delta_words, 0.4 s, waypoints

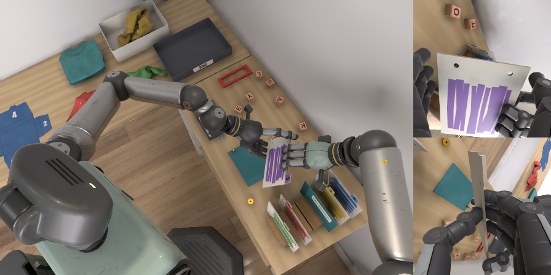R 110 858 345, -71 67 20, -67 -74 9, 0, tips 0 -6 144, 23 8 146, 0 8 146, -23 8 146. L 87 890 421, 79 60 -12, 59 -80 -9, 123, tips 0 71 145, 23 -70 147, 0 -70 147, -23 -70 147. Base. Camera 1892, -14 88 45, 99 15 0

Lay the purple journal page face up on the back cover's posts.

R right 0 open 1t500522487i500486493m500486493r500486493 L down 1 close 14t500494500i500509500m500509500r500509500 B500500500
